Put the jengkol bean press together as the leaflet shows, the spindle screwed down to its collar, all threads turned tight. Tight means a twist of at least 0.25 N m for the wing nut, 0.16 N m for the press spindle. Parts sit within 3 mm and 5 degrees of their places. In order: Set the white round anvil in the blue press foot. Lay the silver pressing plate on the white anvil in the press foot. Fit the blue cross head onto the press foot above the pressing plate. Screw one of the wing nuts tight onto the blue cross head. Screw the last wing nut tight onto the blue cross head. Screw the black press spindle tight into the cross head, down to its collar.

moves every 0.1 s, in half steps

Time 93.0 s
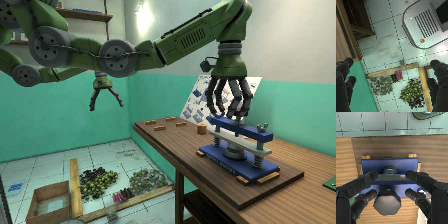C513 R542528378501600500452500588045t519470646i518531646m482532647r482466647e469493382 L422546483513599491403511480126t518574647i518426647m482426647r482574647e346506458

R554502469r500505500
R578502508r500501500
R585500537
R587502547m500485499
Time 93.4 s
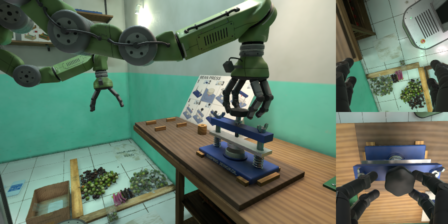C513 R558529382499600501452499588059t518468646i518543647m482535647r482469647e482485382 L422547483513599491403511480126t518574647i518426647m482426647r482574647e346506458

R553498550i500490500m500492499
R492498552i500487499m500498500
R442498532i500494500
R418496491i500499500
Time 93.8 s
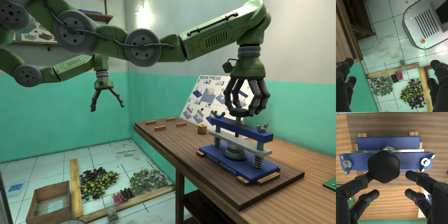C513 R556529388501600499452501588057t517458647i518531646m482531646r482468647e482485387 L423547483513599491403511480126t518574647i518426647m482426647r482574647e346506458

R407498462m500501500
R405498453t501513499
R439500451t500508499r500509499
R500500451t500502500r500513499
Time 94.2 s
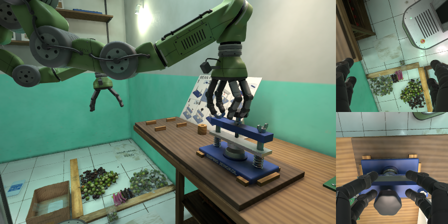C513 R542529379501600500452501588046t518469646i518531647m482532646r482465647e469494382 L422546483513599491403511480126t518574647i518426647m482426647r482574647e346506458

R554502469t500499500r500505499
R578502508r500501500
R585500537
R585502549m500485499
